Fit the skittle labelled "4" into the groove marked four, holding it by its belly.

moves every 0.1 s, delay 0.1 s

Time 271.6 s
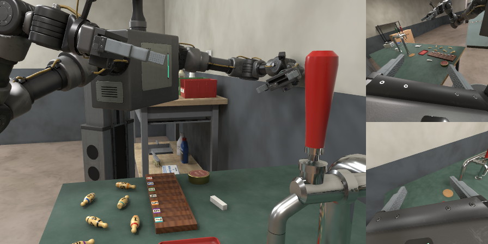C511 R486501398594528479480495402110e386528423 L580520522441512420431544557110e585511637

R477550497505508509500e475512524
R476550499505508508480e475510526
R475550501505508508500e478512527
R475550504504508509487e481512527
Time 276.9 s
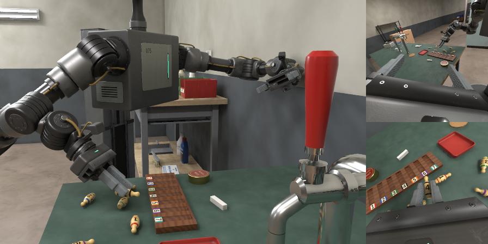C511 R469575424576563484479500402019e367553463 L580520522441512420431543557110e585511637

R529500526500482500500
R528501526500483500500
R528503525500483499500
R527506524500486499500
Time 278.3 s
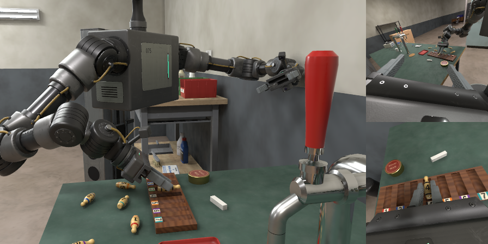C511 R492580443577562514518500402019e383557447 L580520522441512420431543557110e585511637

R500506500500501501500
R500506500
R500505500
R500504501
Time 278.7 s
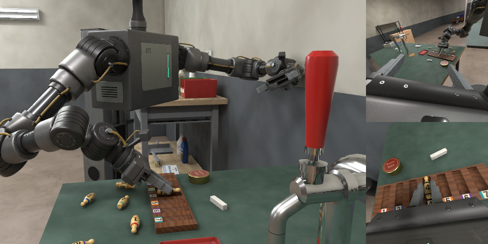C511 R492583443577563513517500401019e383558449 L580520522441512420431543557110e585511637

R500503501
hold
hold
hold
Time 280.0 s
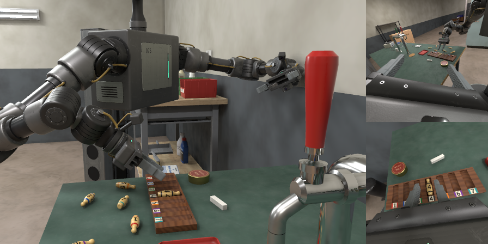C511 R486570442577563513516500401036e378550444 L580520522441512420431543557110e585511637

R491484499e488479495
R495490498e487477496
R495491498e485468494
R494491498e481455492
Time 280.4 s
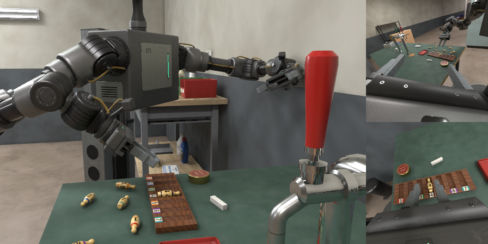C511 R482562441577563513517500401036e372539441 L580520522441512420431543557110e585511637

R494491499e481441490
R496491500e487447491
R496491499e491471498
R496492498e494491503
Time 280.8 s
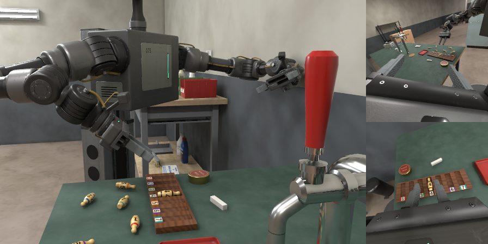C511 R479559441577563513517500401036e365517437 L580520522441512420431544557110e585511637

Re496499503
hold
hold
hold
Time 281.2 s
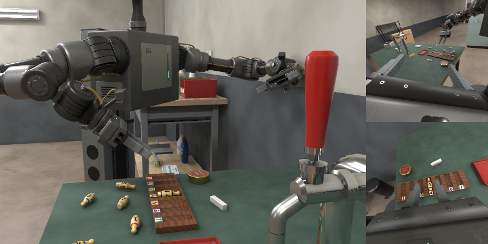C511 R479557440577563513517500401036e364515438 L580520522441512420431543557110e585511637

hold
hold
hold
hold
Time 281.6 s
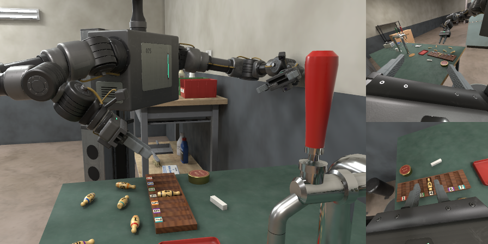C511 R479557440577563513517500401036e364515438 L580520522441512420431543557110e585511637

hold
hold
hold
hold
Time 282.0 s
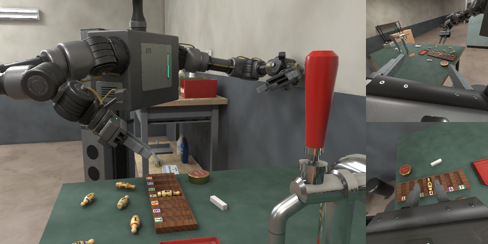C511 R479557440577563513517500401036e364515438 L580520522441512420431543557110e585511637

done
